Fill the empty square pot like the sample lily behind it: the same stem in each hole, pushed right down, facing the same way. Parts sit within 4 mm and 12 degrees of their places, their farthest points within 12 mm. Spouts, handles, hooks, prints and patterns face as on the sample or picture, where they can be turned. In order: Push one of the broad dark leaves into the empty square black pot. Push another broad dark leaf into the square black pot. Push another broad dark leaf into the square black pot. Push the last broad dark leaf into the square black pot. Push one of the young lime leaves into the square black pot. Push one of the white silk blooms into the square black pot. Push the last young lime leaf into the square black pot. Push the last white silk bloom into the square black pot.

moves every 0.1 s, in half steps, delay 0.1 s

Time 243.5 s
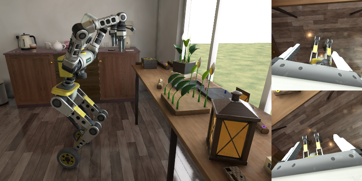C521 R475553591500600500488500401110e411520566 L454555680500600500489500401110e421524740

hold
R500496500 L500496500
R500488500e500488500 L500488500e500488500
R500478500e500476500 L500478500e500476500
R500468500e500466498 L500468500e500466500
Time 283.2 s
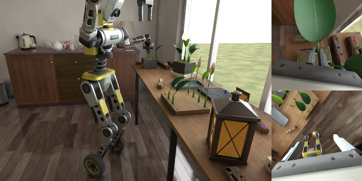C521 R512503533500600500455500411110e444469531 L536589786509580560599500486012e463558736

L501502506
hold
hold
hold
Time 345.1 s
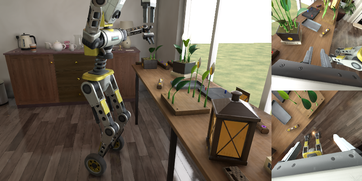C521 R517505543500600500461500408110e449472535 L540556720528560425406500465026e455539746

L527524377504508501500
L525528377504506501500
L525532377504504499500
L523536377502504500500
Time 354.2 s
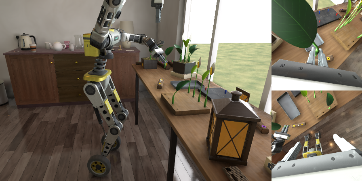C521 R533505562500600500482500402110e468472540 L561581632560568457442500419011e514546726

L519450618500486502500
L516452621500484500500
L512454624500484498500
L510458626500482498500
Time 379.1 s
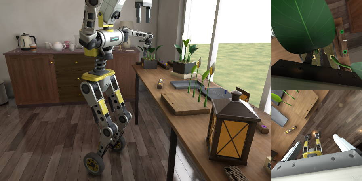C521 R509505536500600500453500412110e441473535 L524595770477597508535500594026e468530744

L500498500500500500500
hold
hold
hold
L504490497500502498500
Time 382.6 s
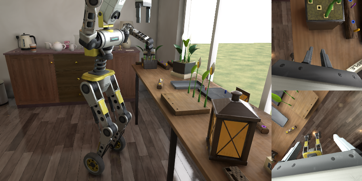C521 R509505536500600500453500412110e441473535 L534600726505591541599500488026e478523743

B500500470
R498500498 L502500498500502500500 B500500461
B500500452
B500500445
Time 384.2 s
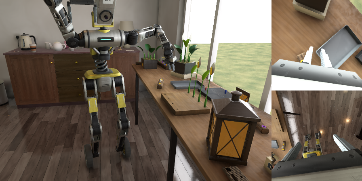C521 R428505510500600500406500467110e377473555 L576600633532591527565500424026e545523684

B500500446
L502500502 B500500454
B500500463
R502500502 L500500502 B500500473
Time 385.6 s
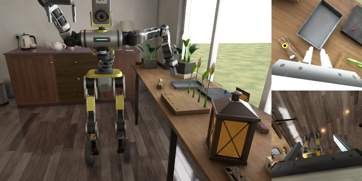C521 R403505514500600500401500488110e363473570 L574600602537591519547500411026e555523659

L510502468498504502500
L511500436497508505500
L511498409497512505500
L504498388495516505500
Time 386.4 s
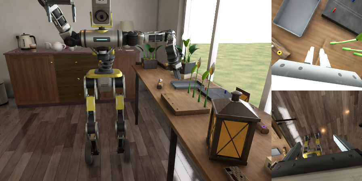C521 R403505514500600500401500488110e363473570 L575599570535593510533498406020e566532634

L496494373499514496500
L508496376499512496500e492526390
L523496379501512496500
L544496388503512493500
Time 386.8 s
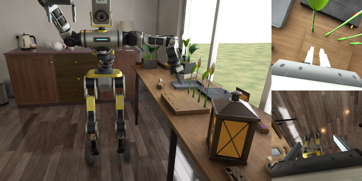C521 R403505514500600500401500488110e363473570 L574598543537593507523498403020e566540610

L559502405503510492500
L564502438501506492500
L558500469
L543498488499502496500
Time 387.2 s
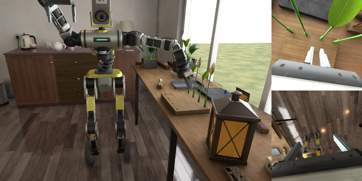C521 R403505514500600500401500488110e363473570 L584598523541591507517500401020e560543592

L526500496
L510500499500500498500
hold
hold
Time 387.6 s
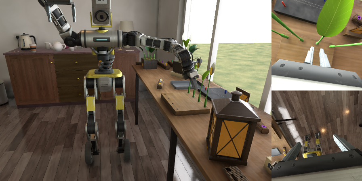C521 R403505514500600500401500488110e363473570 L590598521543590506516499401020e559543590

hold
hold
L514500500
L528500500502500498500
L539500502
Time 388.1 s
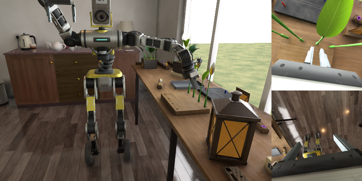C521 R403505515500600500401500488110e363473570 L591597521543590506516499401020e559543590

L541500504502500498500
L533500503
L520500501500500498500
hold
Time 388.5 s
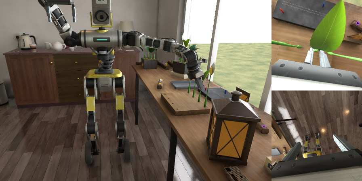C521 R403505515500600500401500488110e363473570 L599597522544589508517500401020e559543588

hold
L500500500500500500480
hold
hold
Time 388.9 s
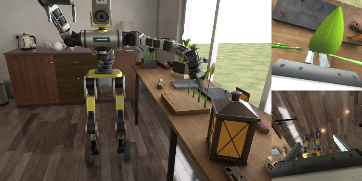C521 R403505515500600500401500488110e363473570 L600597522545589507516500401005e559543588

hold
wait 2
L500488500
L500474500
L500460500
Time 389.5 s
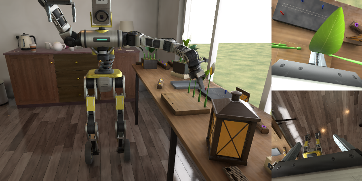C521 R403505514500600500401500488110e363473570 L600596522545589507516500401004e559543588

L498456502
L489452508500508498500
L478452515500516498500e518480538
L469456523500522500500e521478547
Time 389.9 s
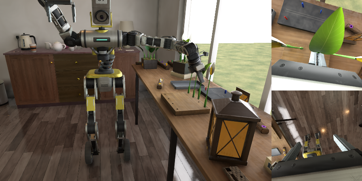C521 R403505514500600500401500488110e363473570 L599586523546589505512500401004e560540590

L464462528500526502500
L459464536502530502500
L454458543500536500500
L450452556500540500500
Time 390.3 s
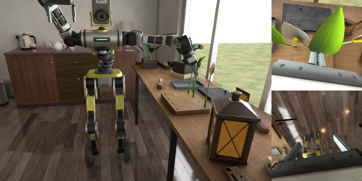C521 R403505514500600500401500488110e363473570 L591577530546589496492500400004e564537602

L449448566500544502500
L450446572502546502500
L450446576502546502500
L453444580500544500500
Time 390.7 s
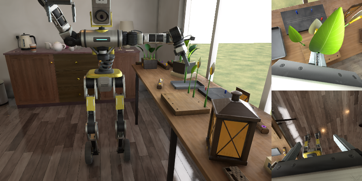C521 R403505515500600500401500488110e363473570 L580566544542589481460500408004e567534621

L456444583500544500500
L455446581500544500500e481508590
L457450577500540500500e477516576
L465458562500530502500
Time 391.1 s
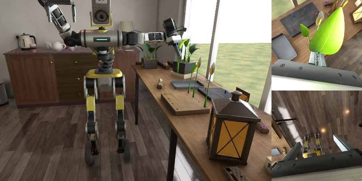C521 R403505515500600500401500488110e363473570 L570555562535588468433500426004e564534642

L474468544500522502500
L484480527502514500500
L490490516502506500500
hold
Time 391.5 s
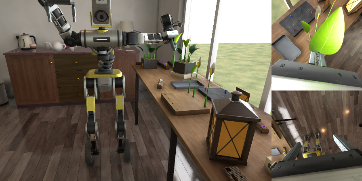C521 R403505515500600500401500488110e363473570 L565549570530589464423500436004e560536651

hold
L500500500
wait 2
B500500505
B500500513
B500500523
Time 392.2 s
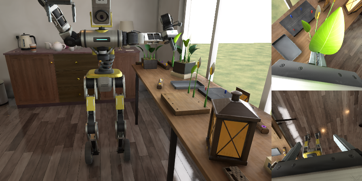C521 R403505514500600500401500488110e363473570 L565548571530589465423500436004e560536652

R502500500 B500500532
L500500502 B500500541
R502500500 B500500549
B500500556
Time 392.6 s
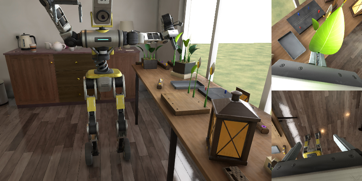C521 R414505512500600500402500479110e369473563 L569548583533589467429500429004e557536663

L502500502 B500500562
B500500568
R502500500 B500500574
B500500578
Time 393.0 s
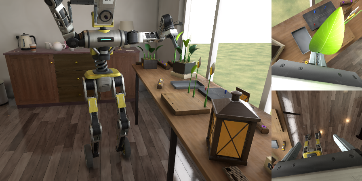C521 R435505510500600500408500462110e382473552 L575548609538589474443500418004e548536685

B500500580
B500500581
B500500582
B500500581
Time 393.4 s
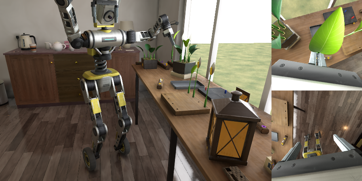C521 R463505513500600500419500441110e401473542 L575548642543589484464500407004e531536710

B500500580
B500500577
B500500573
B500500568
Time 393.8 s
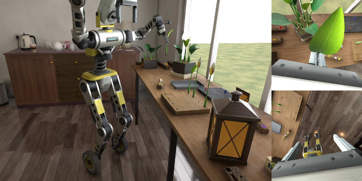C521 R490505523500600500436500423110e423473536 L567548675546589494488500401004e508536731

R498500500 B500500562
B500500555
B500500548
L500500498 B500500540
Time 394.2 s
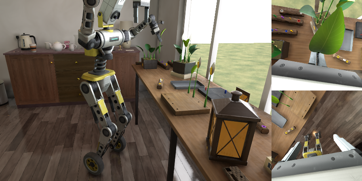C521 R508505535500600500452500413110e440473535 L556548699546589503507500400004e487536743

R500500498 B500500531
B500500522
B500500513
R498500498 L502500498
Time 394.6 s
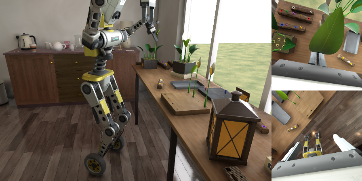C521 R517505542500600500460500408110e449473536 L548548711546589508517500401004e476536747

hold
hold
hold
hold
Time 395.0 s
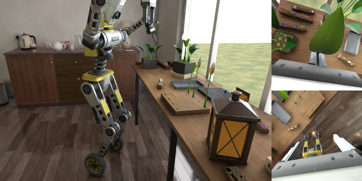C521 R517505543500600500461500408110e449473536 L548548711545589508517500402004e475536747

L505500507500506500500
L513502520500516500500
L524506541500528500500
L533508560500540500500
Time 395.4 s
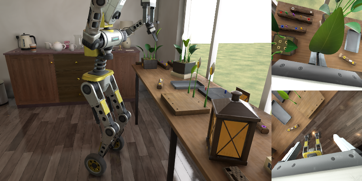C521 R517505543500600500461500408110e449473536 L550549714546589504509500400004e474536747

L539514573502548500500
L540522581504552497500
L537528586506554497500e504508499
L529532587508554497500e510510499
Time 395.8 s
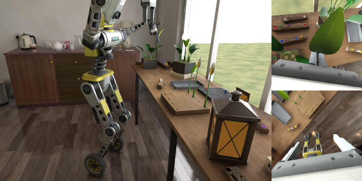C521 R517505543500600500461500408110e449473536 L558553730545589489474501403004e470537748

L520534582508556497500e518504499
L509538577507558495500e520504499
L490540572508558497500e516502500
L475538564506558497500e510500499
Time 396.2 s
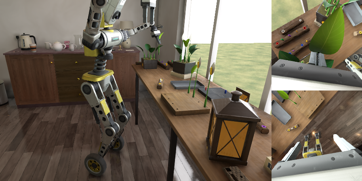C521 R517505543500600500461500408110e449473536 L561560748539588475437506423004e474539747

L457536555504560499500
L448530548500560500500
L446522542499558504500
L451514537495554509500
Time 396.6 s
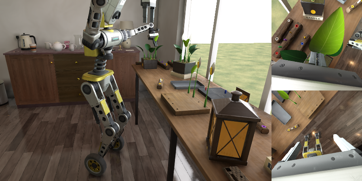C521 R517505543500600500461500408110e449473536 L552568759526588461410507456004e476538747

L464514530496544511500
L477520520497530508500
L489522510
L496518503500504502500
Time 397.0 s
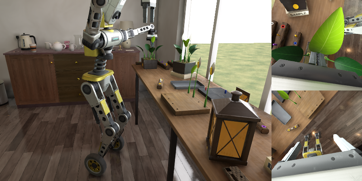C521 R517505543500600500461500408110e449473536 L545571765508588453401500483004e485536746

hold
hold
hold
L500500500
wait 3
L500502502
L500504502502500498500
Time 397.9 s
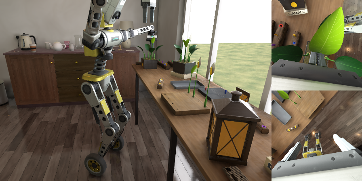C521 R517505543500600500461500408110e449473536 L545573765507588454401500483004e485536746

L500506500
L500508500
L500510500
L500512500
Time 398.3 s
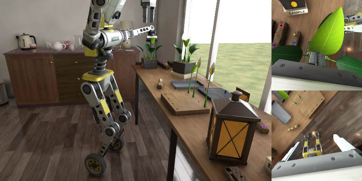C521 R517505543500600500461500408110e449473536 L545574765508589454401501483004e484536746

L500512500
L500512502
L502512502
L502514502
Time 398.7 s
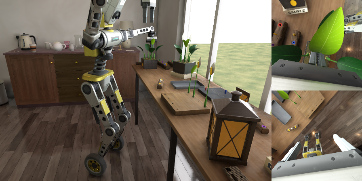C521 R517505543500600500461500408110e449473536 L545576765508588454401501483004e484536746

L502514500
L500514500
L500514502
L500514502
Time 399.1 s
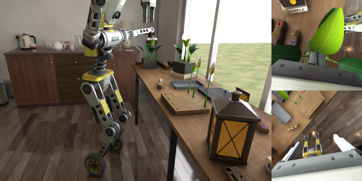C521 R517505543500600500461500408110e449473536 L545579765508588454401500483004e484537746

L502514502
L502514502502502502500
L500512502
L500514502504500499500
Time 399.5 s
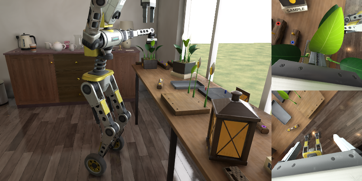C521 R517505543500600500461500408110e449473536 L545580765508588454401500484004e484537746

hold
hold
hold
L501508504500500502500
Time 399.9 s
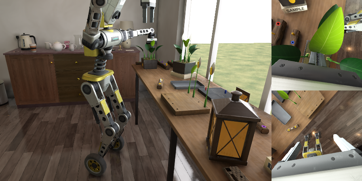C521 R517505542500600500461500408110e449473536 L545580765508589455401501484004e483537746

L501502504498500500516
hold
L500498500
hold
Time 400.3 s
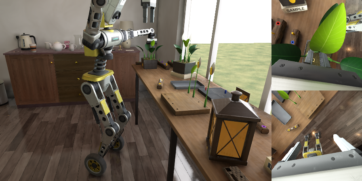C521 R517505543500600500461500408110e449473536 L545581765508588454401501484020e484537746

hold
hold
L497498510504496499500
L495494521506490497500
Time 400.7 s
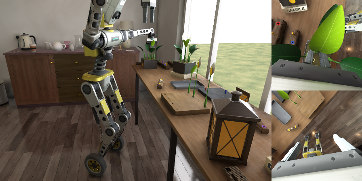C521 R517505543500600500461500408110e449473536 L545580766508588454401501484020e484537746

L490492532507484495500
L483488535509480495500
L468480529511474494500
L456470515511470492500
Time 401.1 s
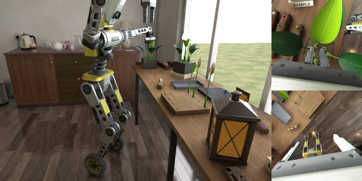C521 R517505543500600500461500408110e449473536 L542578772516591461404505472020e480537747

L443456486507470493500e399520501
L441444454501474494500e398520493
L455434428495478497500e413502488
L481428412492482497500e440476491
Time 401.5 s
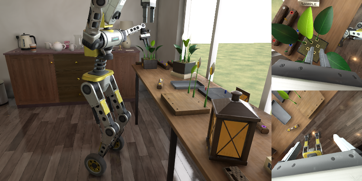C521 R517505543500600500461500408110e449473536 L530568767529591470413512452020e459540747

L512426405488488500500
L537428406484492500500
L557436407482496501500
L566444410484496500500
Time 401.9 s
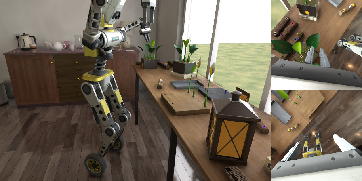C521 R517505543500600500461500408110e449473536 L534552747532588465418508443020e453536746

L572450413484494502500
L571458419486494502500
L559472435490492499500
L542482454494492499500
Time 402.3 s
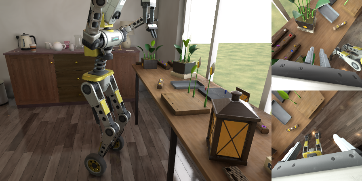C521 R517505543500600500461500408110e449473536 L549542729533585458420501440020e467532748

L524488472498494498500
L514494486
L507498495500498500500
L502500500
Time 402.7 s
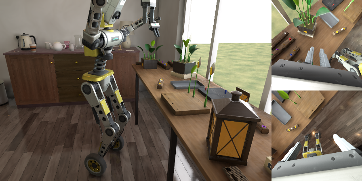C521 R517505543500600500461500408110e449473536 L553540724535584458423500437020e472532748

hold
hold
B500500499
B500500494
B500500485
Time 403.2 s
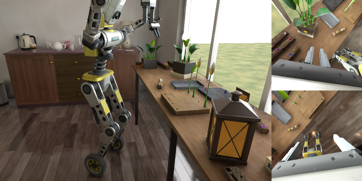C521 R517505543500600500461500408110e449473536 L554540724535584458423500436020e473531747

B500500473
R500500498 L502500498 B500500462
B500500453
R498500498 L502500498 B500500444
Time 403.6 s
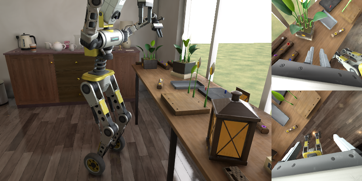C521 R511505537500600500454500411110e442473535 L560540715532584455418500442020e481532744

B500500436
L500500498 B500500430
L500500498 B500500426
B500500422
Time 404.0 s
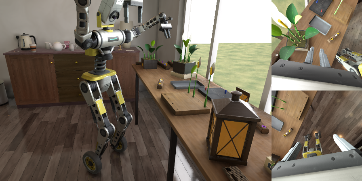C521 R492505525500600500439500421110e425473535 L575540690523584450409500458020e503531734

B500500420
B500500421
B500500423
R500500500 B500500426
